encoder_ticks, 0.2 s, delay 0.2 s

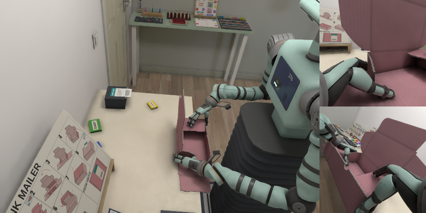R joints -13 14 -17 122 48 -62 7, 334 -103 68, 13 35 -93, 86 43 28, 81, tips 12 -13 102, 18 89 104, 3 91 105. L joints 1 21 -31 93 47 -19 32, 404 63 9, 16 -75 -64, -98 -6 -18, 77, tips 29 4 104, 18 -88 105, 4 -83 105. Torso joints 334. Base. Camera 540 779 907, 0 -77 -64, -100 -4 6
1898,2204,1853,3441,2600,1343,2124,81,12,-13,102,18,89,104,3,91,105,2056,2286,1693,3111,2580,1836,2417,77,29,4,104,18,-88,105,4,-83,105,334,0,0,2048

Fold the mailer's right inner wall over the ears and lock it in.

1898,2187,1847,3451,2564,1299,2156,81,12,-6,104,18,90,104,3,89,105,2055,2284,1687,3101,2569,1855,2400,78,12,6,105,19,-85,106,4,-84,105,334,0,0,2048
